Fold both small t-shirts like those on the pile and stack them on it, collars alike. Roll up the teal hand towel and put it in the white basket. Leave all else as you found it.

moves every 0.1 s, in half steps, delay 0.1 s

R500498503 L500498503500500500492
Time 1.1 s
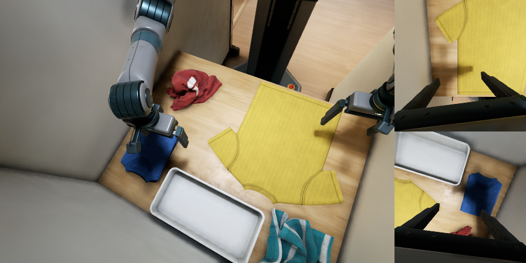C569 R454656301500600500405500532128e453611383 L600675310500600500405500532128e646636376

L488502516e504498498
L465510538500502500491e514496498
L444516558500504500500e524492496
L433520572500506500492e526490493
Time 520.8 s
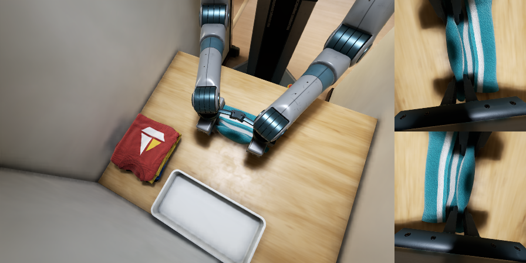C569 R493700324506600503454506411016e497640406 L529700305498600507545495589018e592633360

R504498511500500500492 L507498511500500500491
R504498511500500500493 L507498511500500500492
R504498508499500502493 L505498509500500500492
R502498507499500502493 L503498505500500500493
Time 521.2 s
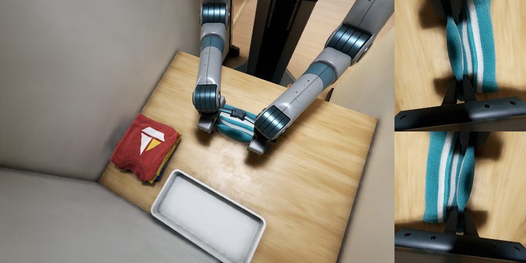C569 R493700325506600503454506411014e498640408 L530700306497600507546495589014e593634361

hold
hold
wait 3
R500492503496500502500 L503492502496500502500
R502484504492500504500 L503484502490500503500
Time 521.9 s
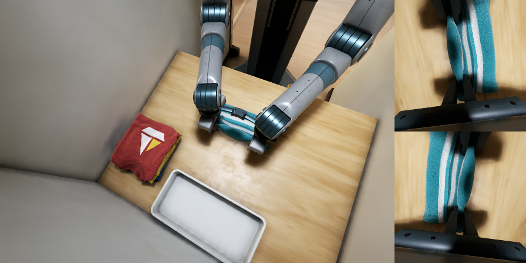C569 R494700326505600503455505411013e498640408 L530700307497600507546495589014e593634361

R502470507484500508500 L506472505484500508500
R502458507479500511500 L505460507479500511500
R503450510475500513500e516514554 L507452508475500513500e539524548
R503446510473500515500 L507446511472498513500
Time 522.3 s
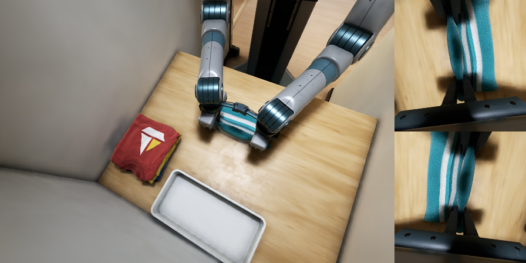C569 R494697326503600497455498411013e498642413 L531697307494600501546502589014e597636364

R504444511473500515500 L507442511472498513500
R505440509472500516500 L507440511472498513500
R504434511470500515500 L507434511470500515500
R506430512469500517500 L507430511470500515500
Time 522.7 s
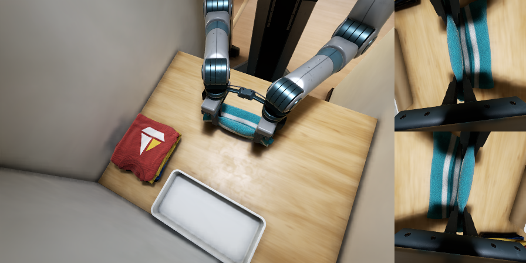C569 R494688327495598483455482412013e501644422 L531688309487598486545518587014e603640372

R506424515469500517500 L509424515469500517500
R506420515469502517500 L509420515469500517500
R508420516469500517500 L509420515469500517500
R506420515468500515500 L509420515469500517500
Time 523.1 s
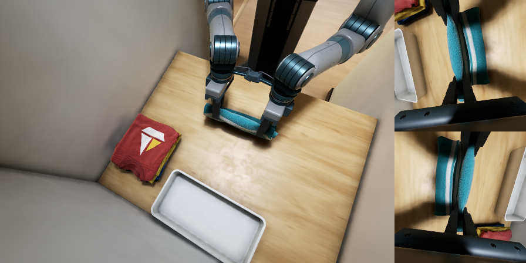C569 R495679329488594469457467416012e502645431 L532679310480594473543533584014e610642379

R506424515469500517500 L507424513470500515500e535508540
R506428515472500513500 L507428513473500515500
R506434512475502513500e512500540 L506434512475498513500
R504444511479500511500e511500534 L507444511479498511500
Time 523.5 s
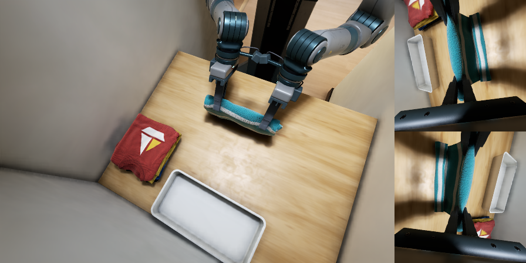C569 R496666331480586453461449423012e502645439 L533666312472586457540551576013e616644384

R504456508483500509500 L507456508483498509500
R502470507 L505468507488500506500
R502480504492500504500 L503480502492500504500
hold
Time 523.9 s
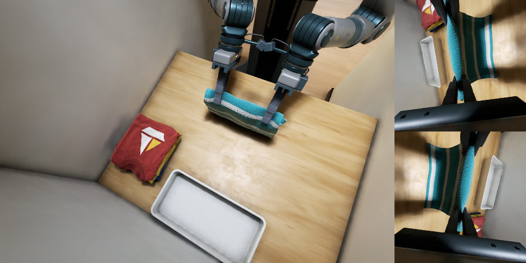C569 R497659333476580445463441428012e504645444 L534659314468580450537559572013e619644388

hold
R499498502
hold
hold
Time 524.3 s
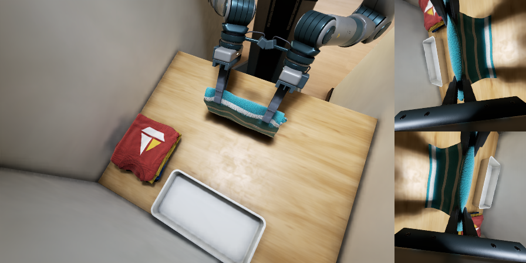C569 R497657333476579444464439430012e504645445 L534657314467579448536562570013e620644388

hold
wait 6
R495506496502502501500 L498506496
R493512489503502500500 L496512489501500498500
R488524480504502498500 L489524479504500498500
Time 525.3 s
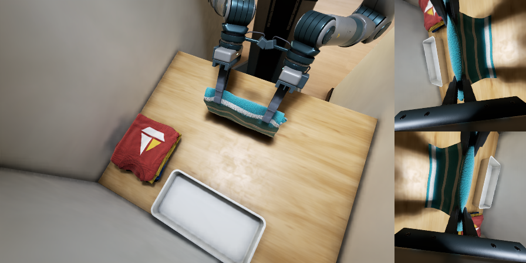C569 R497658333475579444464439430012e504645444 L534658314467579448536562570013e620644388

R482534471505500497500 L485534468507500498500
R480542464508500496500 L481542462508500496500
R476546459508500496500 L479546458508500496500
R476550456509500495500 L478550457509500495500
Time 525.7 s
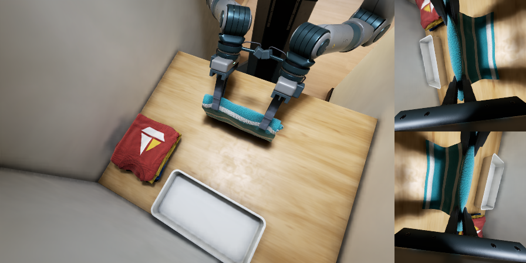C569 R495663328476581446463442428012e502645441 L532663309468581450537559572013e618644385

R475554455511500493500 L477554454512500494500
R474560452513500493500 L475560450513500493500
R471566449515500491500 L474564446515500494500
R469572445516500492500 L472570442516498492500
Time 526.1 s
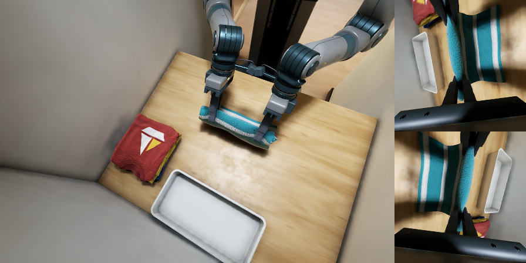C569 R491671321479585451461447425012e499645434 L528671302471585455539553575013e614643379

R470574444517500491500 L472572442517498491500
R469572445517500491500 L473572443517498491500e444478446
R472570448516500492500 L475570447517500491500
R476564456515500491500 L478562457515500494500
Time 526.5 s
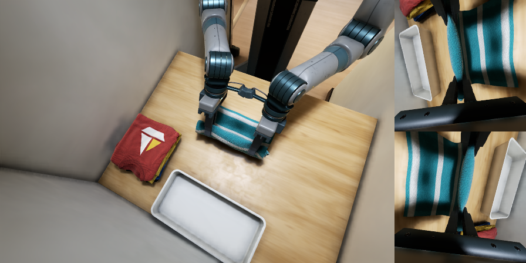C569 R487681313482589457460454421012e496644424 L524681294475589461541546579014e607640371

R480556467512502494500 L483554464512500494500
R487544477505502497500 L488544476505500497500
R491534488500500500500 L494536485499500502500
R498528499489500504500e510506520 L500526497488500506500
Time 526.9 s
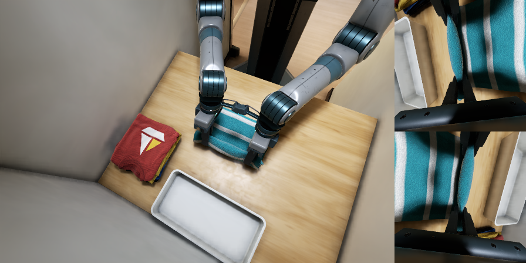C569 R483691306485592463458460418012e494642416 L521691287477592467542540581013e601637365

R501522508480500510500 L505522507479500511500
R506518515469500517500 L509516512469500517500
R506512518461500520500 L510514516464500520500
R508510519457500522500 L510510516460500522500
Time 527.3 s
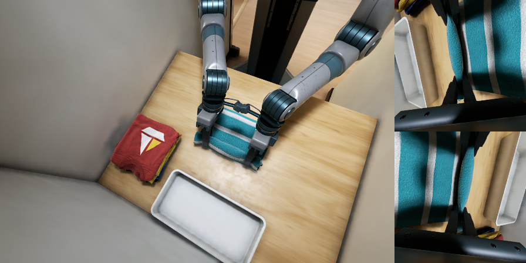C569 R484694307480587454461450423012e496643421 L521694288472586458540551577013e604639369

R506508518457500522500 L510508516457498522500
R508506516462500519500 L509504515461498520500
R507504513469500517500 L507504513469498517500
R505502509479500511500 L505502509479500511500
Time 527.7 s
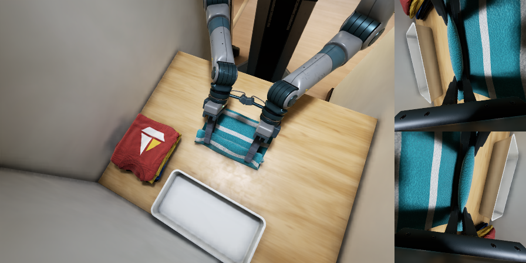C569 R485695309472573437467431435012e500645435 L522695290464573441533569565013e612643381

hold
hold
hold
hold
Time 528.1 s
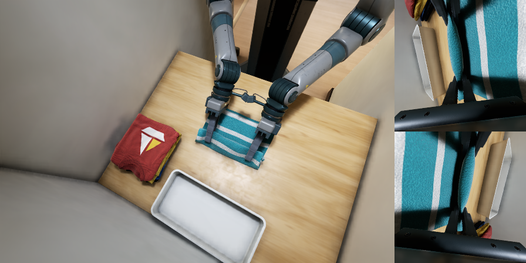C569 R485696310470567433470426440012e502645440 L522696291462567437531574560013e615644386

hold
R501500506 L503500505
R503500510 L507500508
R505502514 L509502512
R505502514499500502510 L509502512499500502510
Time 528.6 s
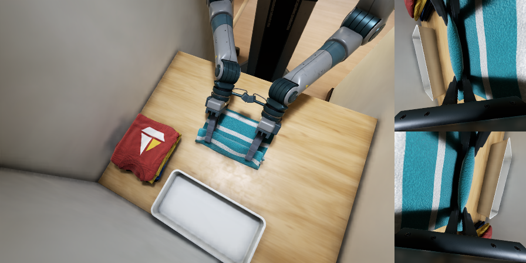C569 R485696310470567433469426440012e503645441 L522696291462567437531574560013e615644387

R503498510 L507498508
R500496503500500500507 L502494501499500502516
R498492499 L498488496
R498492496500500500504 L495488493499500502520
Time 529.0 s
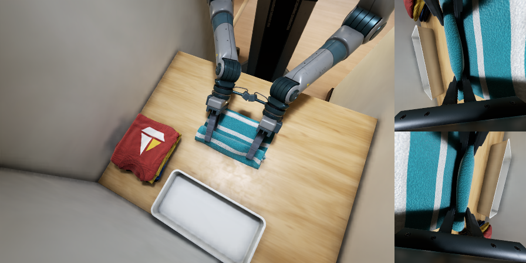C569 R486696311469567432470425441029e503645442 L524696293461567437531574560013e616644388

R498490496 L495488496
R500492500 L499492502
R503490505500500500500 L504490508500500500500
R509488515501500498500 L508488516501500498500
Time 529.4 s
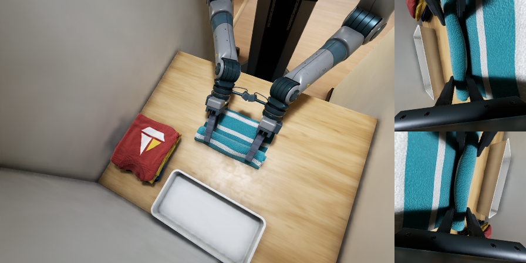C569 R486695311469567432470426440033e503645442 L523695292461567437530574559033e616644387

R514484524 L513484525
R517480531504500498503 L515480532504500498503
R517476534507500498500 L517476534505500497500
R517472534509500495504 L517474534509500495500e506502515
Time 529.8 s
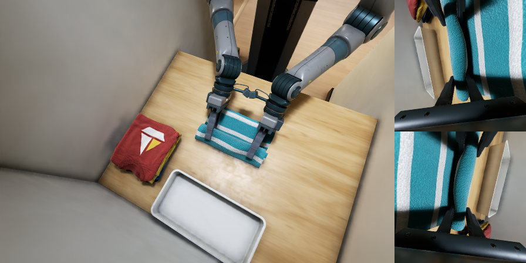C569 R487693314470568433469426440033e503645444 L524693294461567437531574560035e618644389

R515474527513500493500 L515474527513500493500e497500500
R511476519519502489500 L511476519519500489503
R505478509527502485500 L505478509527500485500
R502480501534500483503 L502480501534500483500
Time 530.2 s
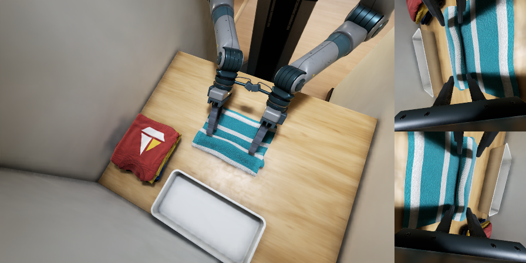C569 R489689318472573437467431435037e503645445 L527689299464572441533569564039e618645390

R500482497539500480500 L500484497539500480500
R498486496542500479500 L498486496542500479500
R497490495543500478500 L498490493543500478500
R492496494543500478500 L499494492543500478500
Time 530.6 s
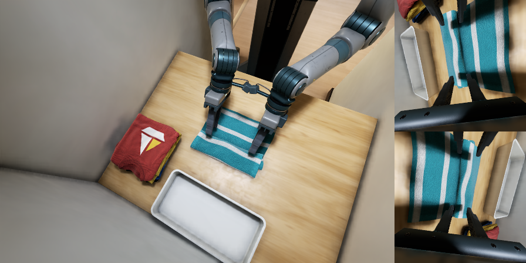C569 R489687318479585452461448424040e500645434 L527687298471585456539552576039e612643380

R489498491543500478500e482482387 L498498486543500478500
R486500489543500478500e480476386 L501500483543500478500
R486500489540498478500e479472390 L500500480540500478500
R486500489538500481500 L502498481538500481500
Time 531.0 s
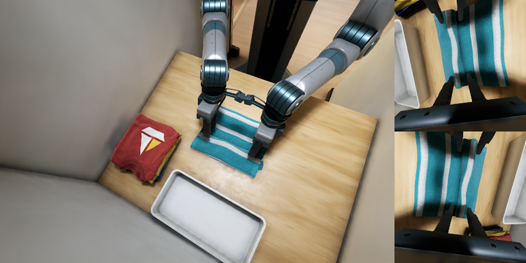C569 R487687316490596472456471415040e498643417 L526687296482595476544529585039e602638367

R486498492530500485500 L502498484530500485500
R489498494521500489500 L501498488521500489500
hold
hold
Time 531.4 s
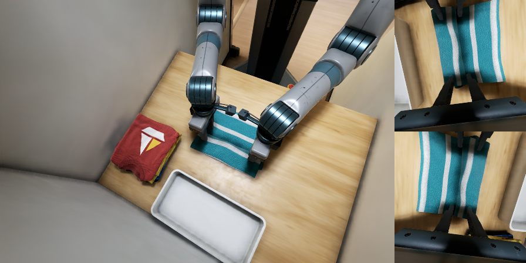C569 R485687314499599490454490412040e494639404 L526687293491599493546510588039e593632357

L502496501
hold
R502498501
hold
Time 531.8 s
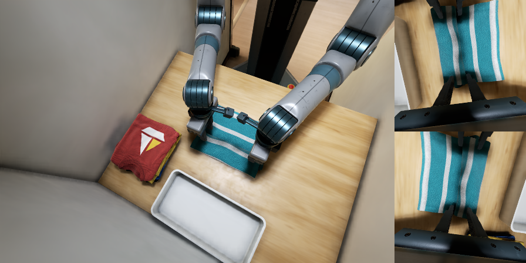C569 R485687314500600492455493411040e494638403 L527687293492600496546507589039e592631355

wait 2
R494506488504500498503 L497508490504500498503
R488516473511500496506 L492516478511500496505
R482528458516500492500 L487528467515500494500
R480534454517500491500 L486534466517500491500
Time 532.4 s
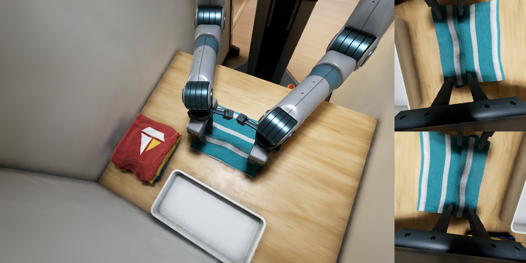C569 R484688313501600494454495411046e493637400 L526688292493600497546506589044e591630353

R484536465513500493500 L490536474513500493500
R492534481509500495500 L495534486511500493500
R498530496505500497500 L500532497
R500530503504500498500 L502528501504500498500
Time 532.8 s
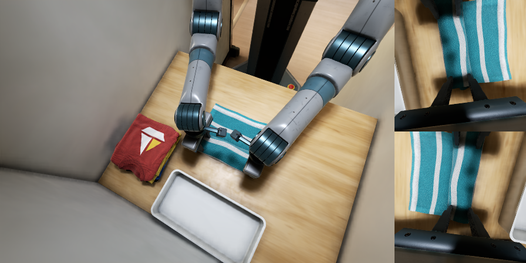C569 R481694307505600502454504411046e490632390 L524694287497600506546496589044e584623346

R502524501 L503526502
R502520501503500500492 L502520501503500500492
R503512502 L503512502
R503508505500500500494 L503506505500500500490
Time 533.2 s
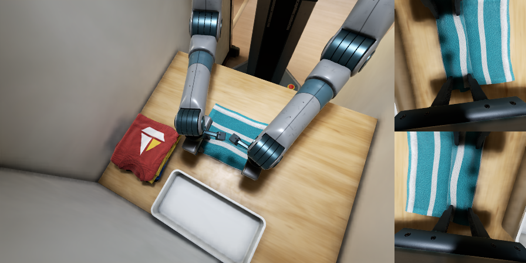C569 R481698307506600504455507411038e490631388 L524698287498600508546494589042e583622344

R504504508 L505504507500500500500
R505504509500500500493 L505504509500500500490
R504504511 L505504509500500500490
R504504511500500500492 L505504509500500500494
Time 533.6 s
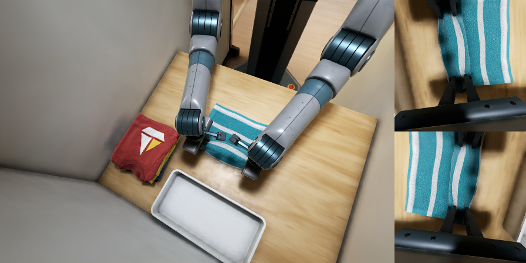C569 R482698307506600504455507411026e490631388 L524699287498600508546493589024e583622344

R506504512 L507504511
R506506512500500500491 L507504511500500500492
R505506514 L507504511
R503506512500500500492 L507504511500500500493
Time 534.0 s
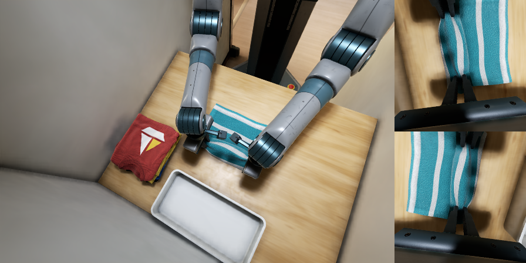C569 R482698308506600504455506411015e491632390 L525698288498600508546494589014e583623345

R505506514 L507504511
R505506514503500500493 L507506511500500500494
R505506514503502500493 L507506511500500500494
R505506514503502500494 L507506511501500498495
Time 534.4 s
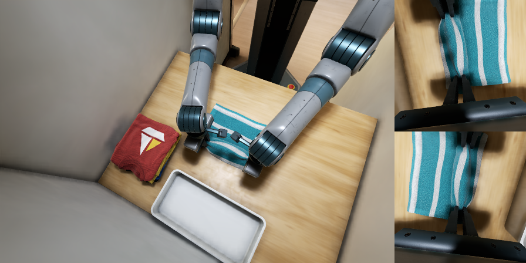C569 R483698309506600504455506411013e491633391 L525698289498600508546494589011e584624346

hold
hold
hold
hold
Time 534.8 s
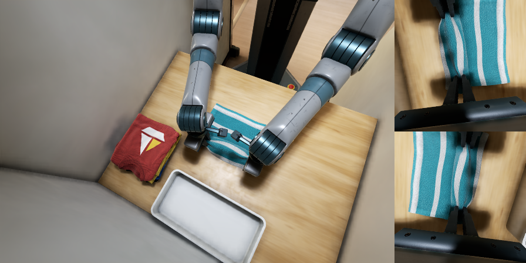C569 R483698310507600504454507411013e491633391 L526698290499600508546493589011e584624347

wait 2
R501502506499500502500 L503500502499500502500
R499496504495500503500 L502496501496500502500
R496490499491500505500 L499488494491500505500
R494482495487500507500 L497482488487500507500
R490476490484500510500 L494476482483500509500
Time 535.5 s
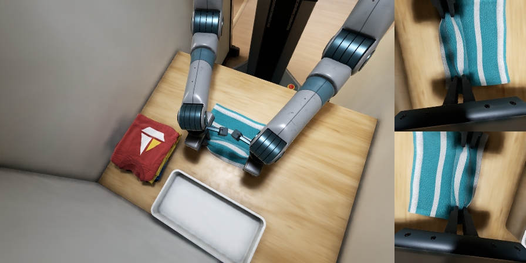C569 R483698310506600502454505411013e491634393 L525698290498600507546495589011e585625347

R490472487481500511500 L492474478480500510500
R490472484477500513500 L490472477476500512500
R488474483470500515500e510518539 L490474474470500515500
R489478481466500517500 L490478474466500517500
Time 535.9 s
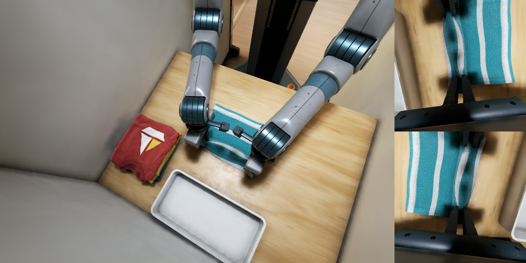C569 R482695308501600495455496411013e491635396 L524695287493600499546504589011e588627350

R488480483461500520500 L489480471462500519500e535532543
R488482480460502522500 L488482470460500522500
R486484482459502524500 L488484470457500522500
R486484482457502522500 L488484470457498522500
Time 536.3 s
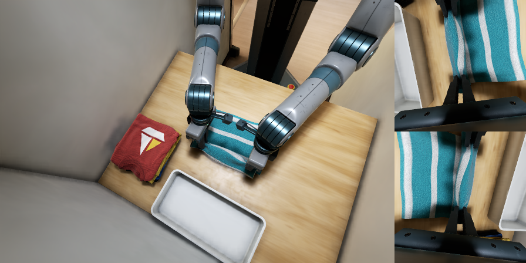C569 R480691305492597475456474414012e493639405 L522691282484597480545526586010e594632356

R488486483460500522500 L489486471458498521500
R490488487464500520500 L491486475462498519500
R491490488470500515500 L493490479469500514500
R493492492480500510500 L497492488480500510500
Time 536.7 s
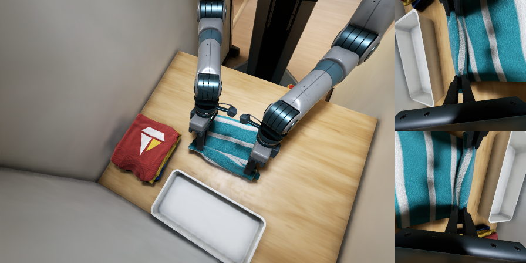C569 R479689301482588456460453422012e495642415 L520689278473588460540547578010e600636363

L501496493488500506500
R497498500
hold
hold
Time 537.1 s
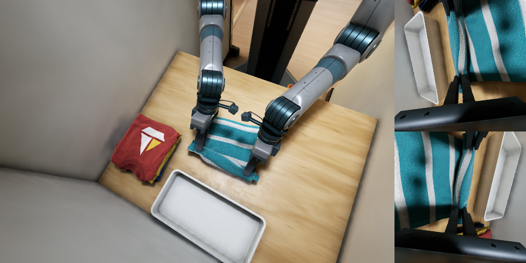C569 R478689300479583449462445426012e495643419 L519689277470583454538555574010e602638365

hold
R498500503492500507500 L503498500492500504500
R496502502484502510500 L502500497484500508500
R496504499473502515500 L502504497472500513500
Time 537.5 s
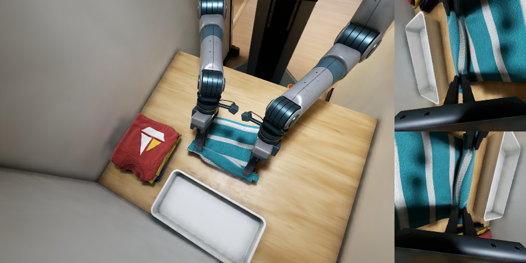C569 R478689300478582447463443427012e495643420 L519689276469582452538557573010e603638366

R494504498466502517500 L504504498465500516500
R496506499465500518500 L504506498462498519500
R496508499467500520500 L503508500466498517500
R497512500473500515500 L503510500472498513500
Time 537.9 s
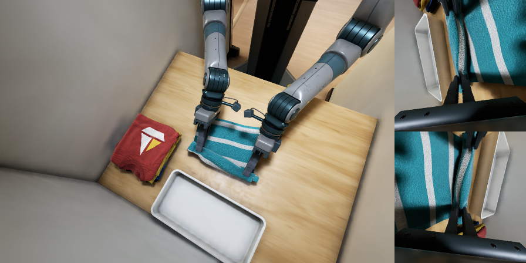C569 R477690299471571435467429437012e498644427 L519690276463570440532571563009e607641372

R499514502481500511500 L504512501480500510500
R498514503 L505512504
R499514504 L506514505
R501512508 L507512508
